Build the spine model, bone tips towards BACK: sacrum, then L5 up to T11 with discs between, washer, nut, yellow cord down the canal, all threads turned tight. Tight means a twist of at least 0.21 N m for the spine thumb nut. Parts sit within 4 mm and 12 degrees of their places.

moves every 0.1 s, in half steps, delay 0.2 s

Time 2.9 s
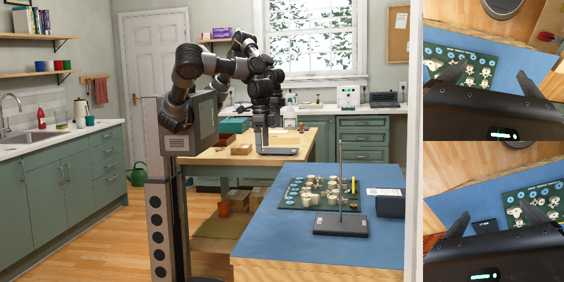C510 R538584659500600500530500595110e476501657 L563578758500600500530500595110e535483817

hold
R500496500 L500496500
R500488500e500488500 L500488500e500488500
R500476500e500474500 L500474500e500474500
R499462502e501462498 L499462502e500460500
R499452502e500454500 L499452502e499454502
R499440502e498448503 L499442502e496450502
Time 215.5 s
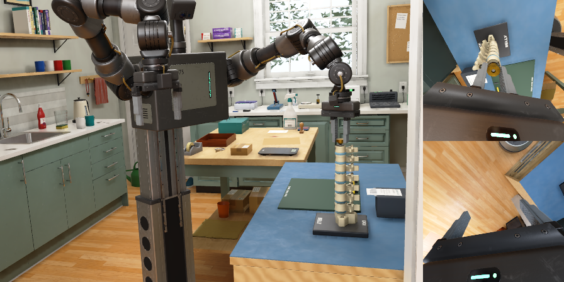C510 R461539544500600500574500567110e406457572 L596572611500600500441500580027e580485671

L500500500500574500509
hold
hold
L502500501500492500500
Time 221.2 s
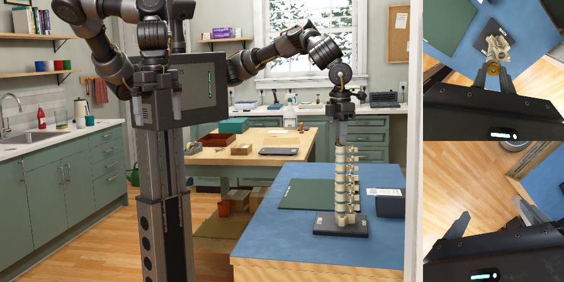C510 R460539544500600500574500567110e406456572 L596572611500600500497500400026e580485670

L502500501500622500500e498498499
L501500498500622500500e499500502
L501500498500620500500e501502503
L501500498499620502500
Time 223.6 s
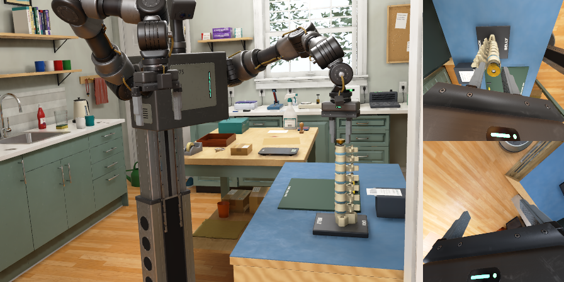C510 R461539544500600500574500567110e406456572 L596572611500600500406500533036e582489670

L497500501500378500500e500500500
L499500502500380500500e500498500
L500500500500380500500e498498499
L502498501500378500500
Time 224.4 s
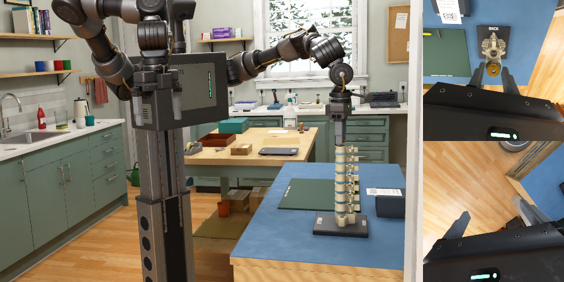C510 R461539544500600500574500567110e406456572 L596572611500600500471500404036e582489671

L499498502500378500500e500498500
L500500500500378500500e498500499
L502500501500380500500
L500500500500380500500e499502497
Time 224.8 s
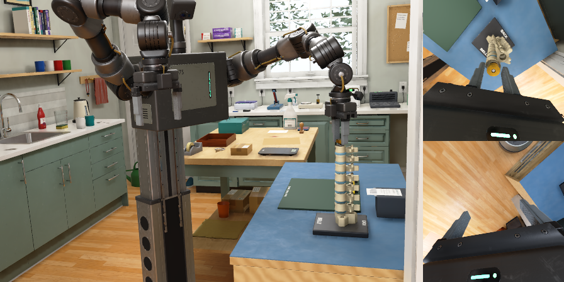C510 R461539544500600500574500567110e406457572 L596572611500600500550500413036e582489671

L500500500499378502500e500496500
L499500502500380500500e498496499
L499500502500380500500e500500500
L500500500500380500500e498500499
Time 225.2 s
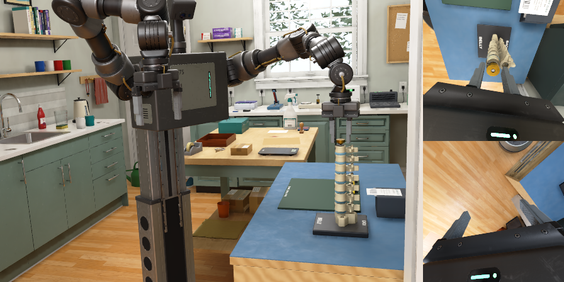C510 R461539544500600500574500567110e406457572 L596572611500600500597500476036e582489671

L500500500499378502500e499498497
L500500500499378502500
L500498500500378500500e504512500
L501500503500386500500
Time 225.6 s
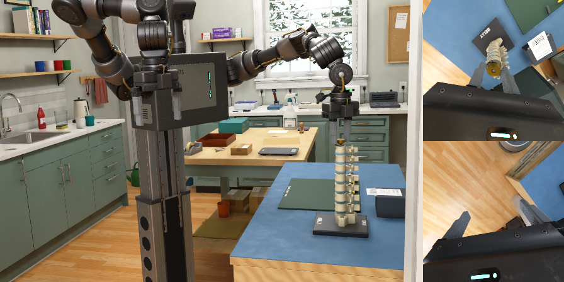C510 R461539544500600500574500567110e406456572 L596572611500600500584500554036e582489671

L502500501500424500500e502504501
hold
hold
L497498501500500500463
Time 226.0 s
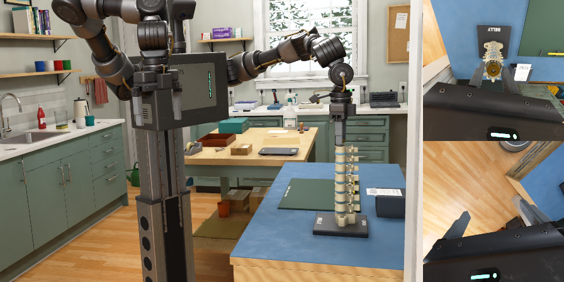C510 R461539544500600500574500567110e406457572 L596572611500600500545500589036e583491671

hold
hold
hold
hold
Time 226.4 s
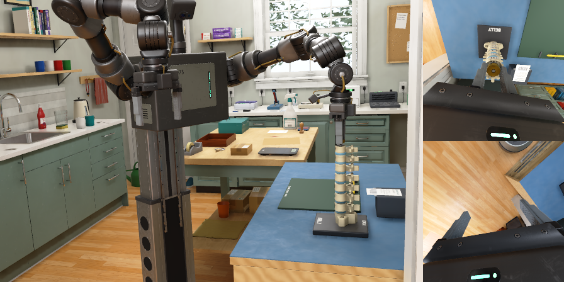C510 R461539544500600500574500567110e406457572 L596572611500600500544500590027e583491671

hold
L500500500500546500500
L500500500500590500500
L500500500500618500500
L500500500500620500500e488472500
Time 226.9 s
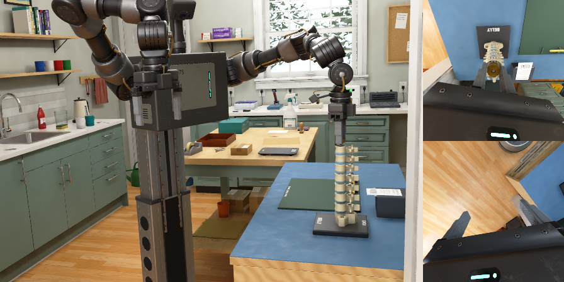C510 R461539544500600500574500567110e406456572 L596572611500600500567500574026e582490671

L500500500500620500500
L500500500500622500500e494488499
L500500500500620500500
L500500500500620500500e500502500
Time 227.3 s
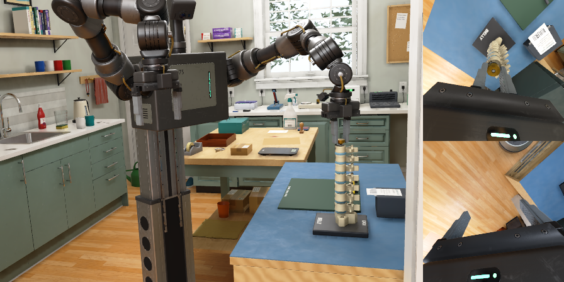C510 R460539544500600500574500567110e406456572 L596572611500600500600500503026e580485671

L500500500500620500500e500502500
L500500500500622500500e500502500
L500500500500622500500e498498499
L500500500500620500500e500500500
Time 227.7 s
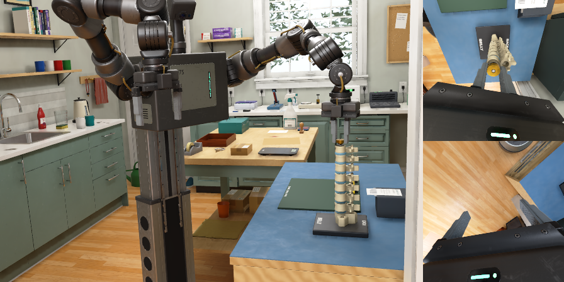C510 R461539544500600500574500567110e406457572 L596572611500600500578500437026e580486671

L500500500500620500500e502502501
L500500500500622500500
L500500500500622500500e499498502
L500500500500622500500e500502500
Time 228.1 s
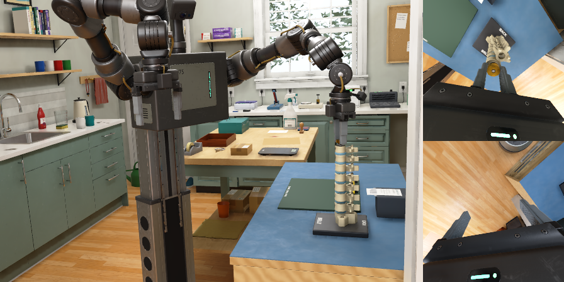C510 R461539544500600500574500567110e406456572 L596572611500600500498500400026e580485670

L500500500500620500500e503506502
L500500500500620500500
L500500500500622500500e500500500
L500500500499622502500e503504502
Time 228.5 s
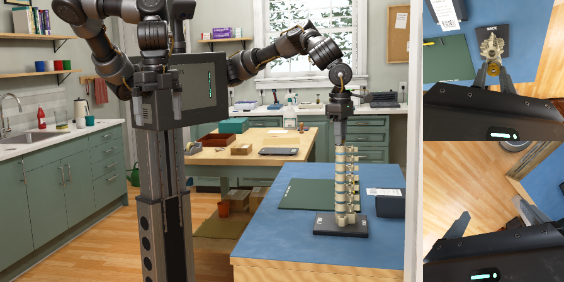C510 R461539544500600500574500567110e406456572 L596572611500600500426500433026e580485670

L500500500499622502500e505506503
L500500500499622502500e503502502
L500500500500620500500e500500500
L500500500500622500500e498498499
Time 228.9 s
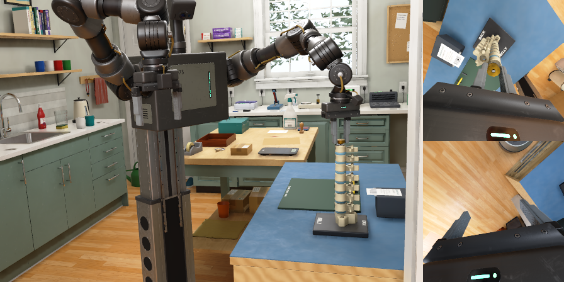C510 R461539544500600500574500567110e406456572 L596572611500600500400500507026e580486670

L500500500500620500500e501500503
L500500500500620500500e502502501
L500500500500620500500
L500500500500614500510
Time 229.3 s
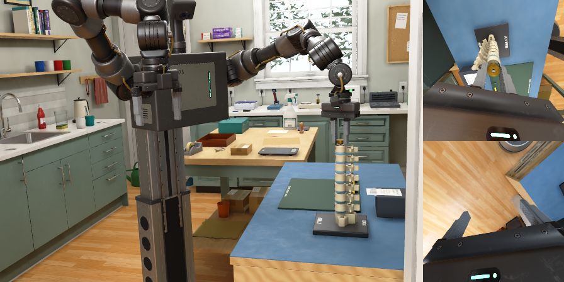C510 R461539544500600500574500567110e406457572 L596572611500600500436500577026e580486671

L500500500500578500500
L500500500500534500500
hold
L502500501500492500500
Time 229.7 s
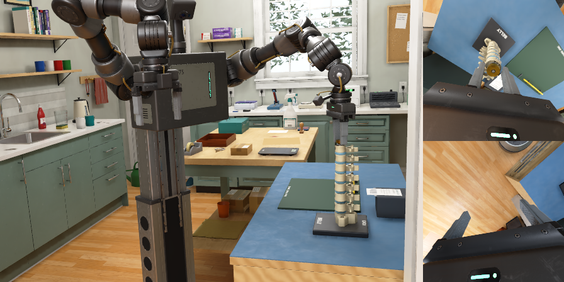C510 R460539544500600500574500567110e406456572 L596572611500600500486500599036e579483670

L502500501500454500500
L502500501500412500500
L500500500500386500500
L500500500500380500500
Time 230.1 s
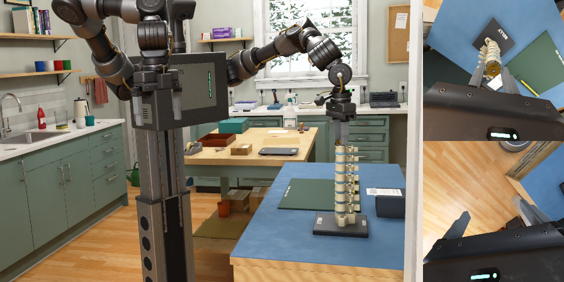C510 R461539544500600500574500567110e406456572 L596572611500600500460500591036e580485670

L500500500500380500500
L499500502500380500500e509520501
L499500502500378500500e503506502
L499500502500378500500e500498500
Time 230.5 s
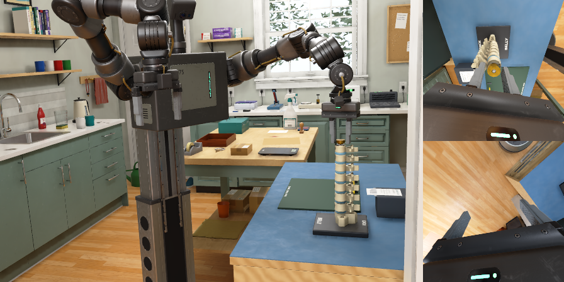C510 R461539544500600500574500567110e406456572 L596572611500600500406500534036e582489670

L500500500500380500500e498498499
L500500500500380500500e500500500
L500500500500380500500e498498499
L500500500500380500500e499496502
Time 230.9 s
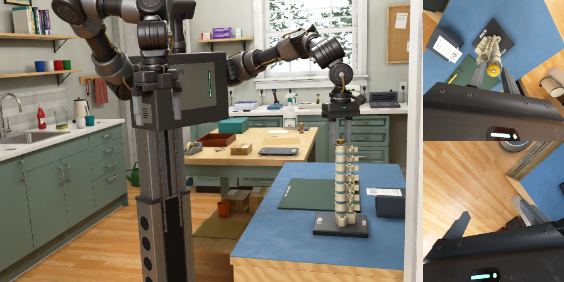C510 R461539544500600500574500567110e406456572 L596572611500600500407500464036e582489671

L500498500500378500500
L499500502500378500500e502502501
L499500502500378500500e500498500
L500500500500380500500e499496502
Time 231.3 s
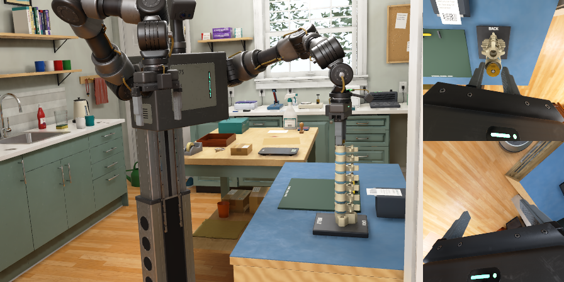C510 R461539544500600500574500567110e406456572 L596572611500600500471500404036e582490671

L500500500500378500500e500500500
L500500500500380500500e500500500
L500500500500380500500e498498499
L499500502500380500500
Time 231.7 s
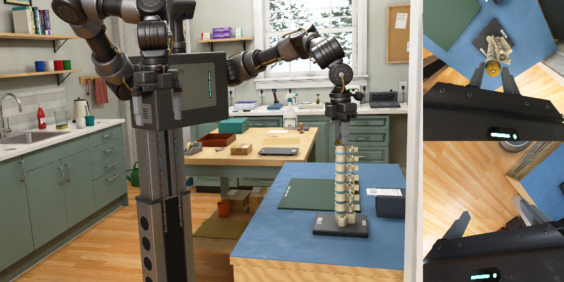C510 R461539544500600500574500567110e406456572 L596572611500600500541500409036e582489671

L499498502500380500500e500502500
L501500503499378502500e502498501
L502498501500378500500e497494498
L500500500500378500500e498498499
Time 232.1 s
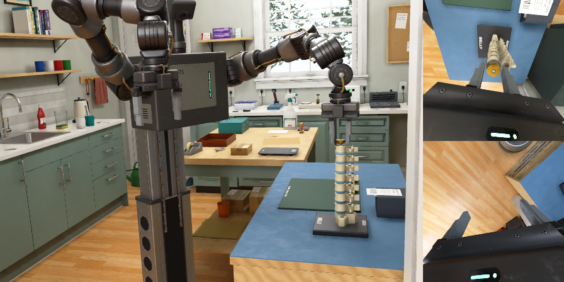C510 R461539544500600500574500567110e406457572 L596572611500600500594500466036e582490671

L500500500500378500500e498498499
L500500500499380502500
L500500500499380502500e504508500
L499500502500386500500
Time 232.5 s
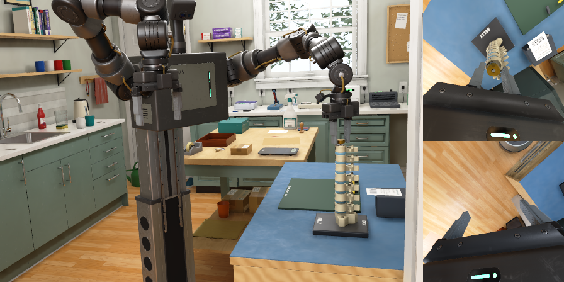C510 R460539544500600500574500567110e406456572 L596572611500600500584500554036e582490671

L500498500500422500500
L500500500500466500500e498498499
hold
L499500502500500500463
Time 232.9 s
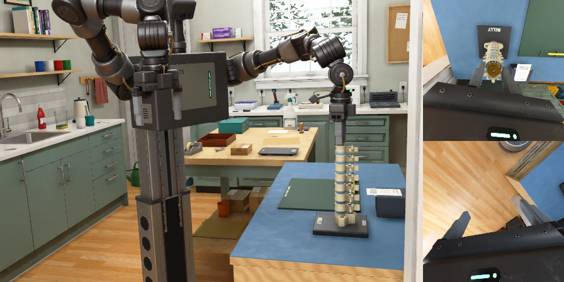C510 R461539544500600500574500567110e406456572 L596572611500600500544500590036e583491671

hold
hold
hold
hold
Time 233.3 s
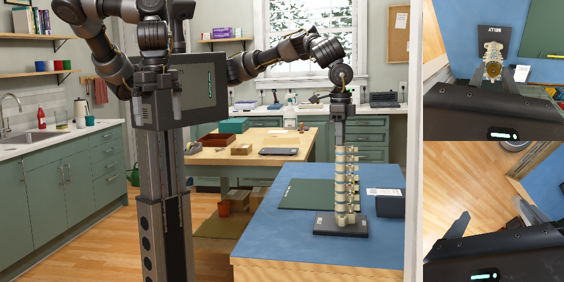C510 R461539544500600500574500567110e406456572 L596572611500600500544500590027e583490671

hold
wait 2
L500500500500546500500
L500500500500592500500
L500500500500620500500
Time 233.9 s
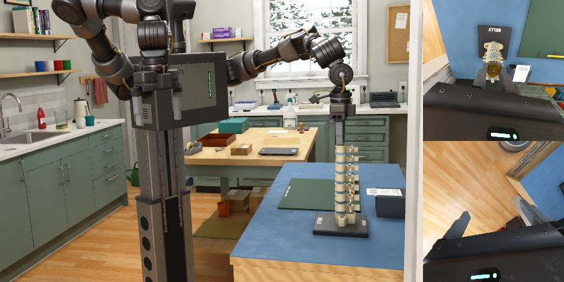C510 R461539544500600500574500567110e406456572 L596572611500600500551500586026e582490671

L500500500500622500500
L500500500500620500500
L500500500500620500500e494488501
L500500500500620500500e497496501
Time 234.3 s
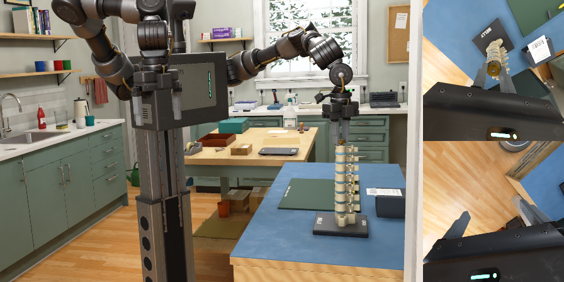C510 R460539544500600500574500567110e406456572 L596572611500600500597500523026e581486671

L500500500500622500500e500500500
L500500500500622500500e500500500
L500500500500622500500e501500503
L500500500500622500500e499500502
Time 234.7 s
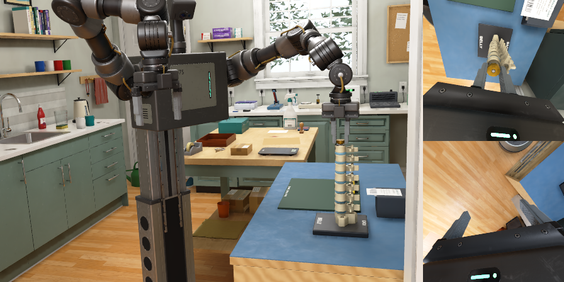C510 R461539544500600500574500567110e406456572 L596572611500600500583500445026e580486670

L500500500500622500500e499498502
L500500500498622499500e502500501
L500500500498622499500e503500502
L500500500500622500500
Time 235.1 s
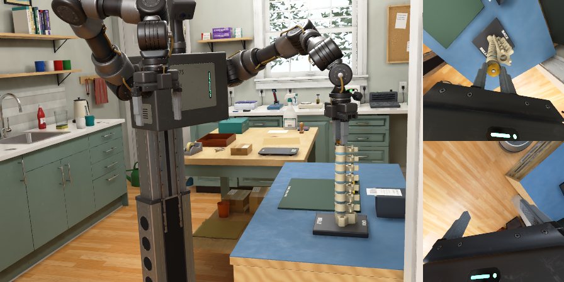C510 R461539544500600500574500567110e406457572 L596572611500600500518500402026e580486670

L500500500499622502500e502500501
L500500500499622502500e503504502
L500500500500622500500e503504502
L500500500500620500500e502502504
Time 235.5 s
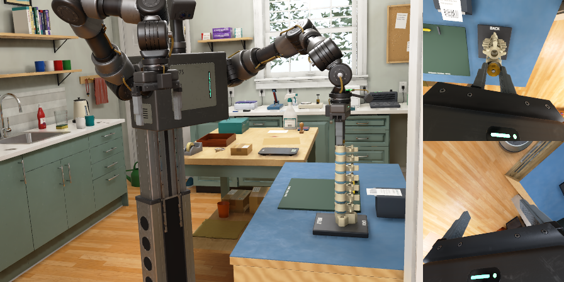C510 R461539544500600500574500567110e406456572 L596572611500600500440500420026e580486670

L500500500499622502500e502502501
L500500500499622502500e502500501
L500500500499622502500e502500501
L500500500499622502500e502500501
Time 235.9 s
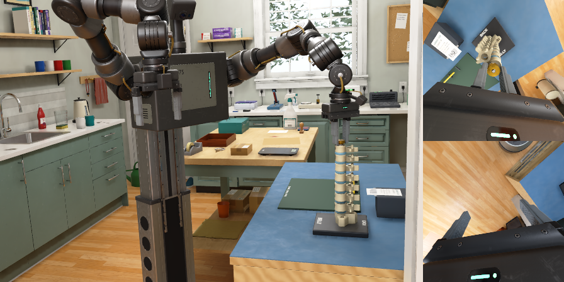C510 R461539544500600500574500567110e406456572 L596572612500600500401500488026e580486670

L500500500500622500500e501500503
L500500500500622500500e500500500
L500500500500620500500e500500500
L500500500500622500500
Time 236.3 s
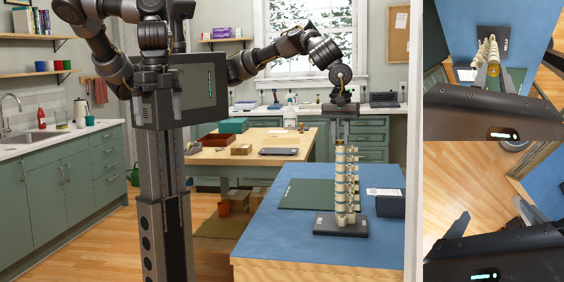C510 R461539544500600500574500567110e405456572 L596572611500600500423500564026e580486671

L500500500500616500510
L500500500500578500500
L500500500500534500500
hold
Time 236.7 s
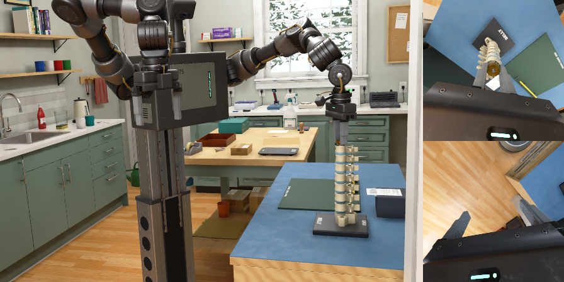C510 R461539544500600500574500567110e406456572 L596573612500600500480500598030e579484670

L500500500500492500500
L500500500500456500500
L502500501500416500500
L502500501500390500500
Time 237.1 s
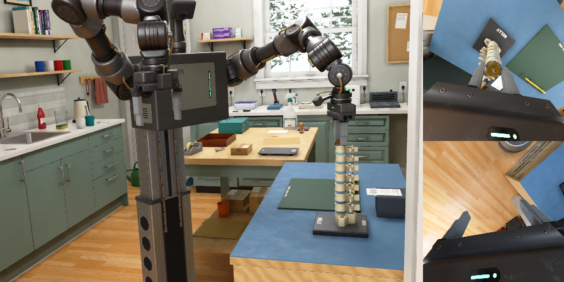C510 R461539544500600500574500567110e406456572 L596573611500600500478500598036e579484670

L500500500500386500500
L500500500500386500500
L499500502500384500500
L499500502500384500500e506514501
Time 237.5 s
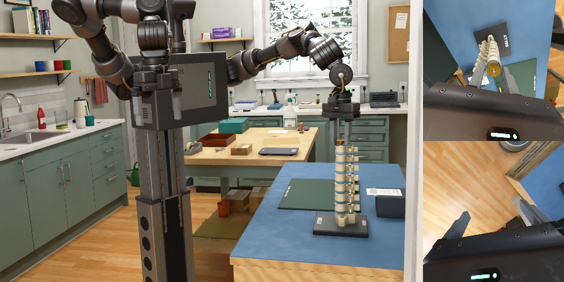C510 R461539544500600500574500567110e406456572 L596573611500600500418500557036e581488670

L499500502500384500500e502502501
L500500500500386500500e497494501
L500498500500386500500e497494501
L500500500500384500500
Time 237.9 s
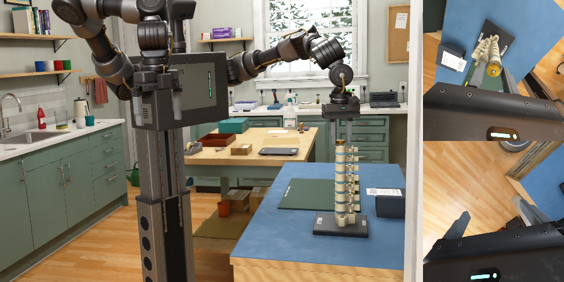C510 R461539544500600500574500567110e406456572 L596573611500600500401500483036e582490671

L500500500500386500500e500500500
L502500501500384500500e498496499
L502498501500384500500
L499500502500384500500e501502498
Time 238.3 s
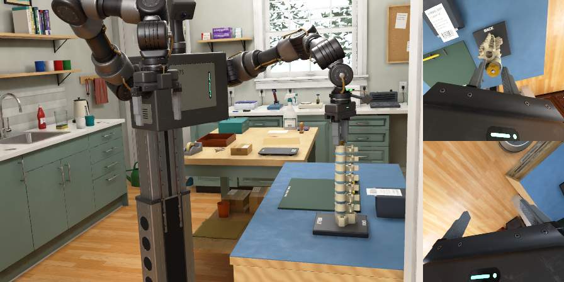C510 R461539544500600500574500567110e406457573 L596573611500600500434500425036e582490671

L499500502500384500500e500498500
L500500500500384500500e497494498
L500500500500384500500e498498499
L500500500500386500500e498498499
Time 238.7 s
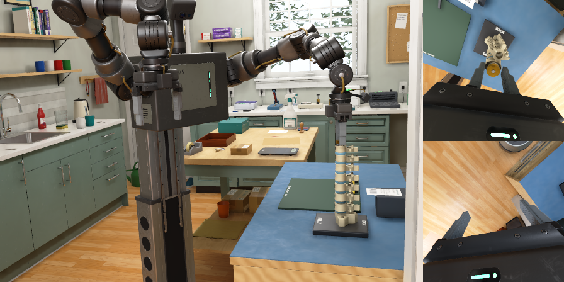C510 R461539544500600500574500567110e406457572 L596573611500600500515500401036e582489671

L499500502500384500500e500500500
L499500502500386500500e500500500
L500500500500384500500e500502500
L500500500499384502500e501502498
